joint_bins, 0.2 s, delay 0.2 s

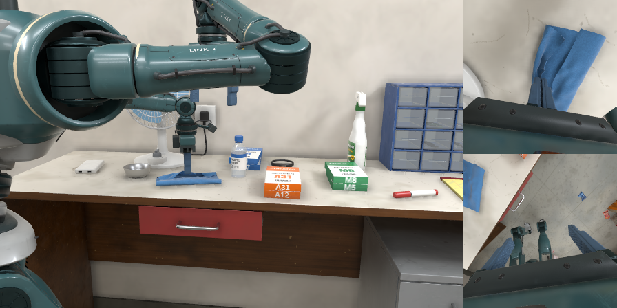R joints 92 43 -63 114 -76 115 -105, 380 -172 395, 0 0 -100, 0 -100 0, 110. L joints 75 23 -85 66 75 -83 6, 569 145 135, 3 3 -100, -61 -79 -4, 2. Torso joints 375. Base. Camera -247 -827 469, 71 67 -22, 69 -72 1

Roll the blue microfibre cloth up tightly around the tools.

128 128 128 128 128 128 128 255 131 129 130 124 130 125 122 7 128 128 128 128
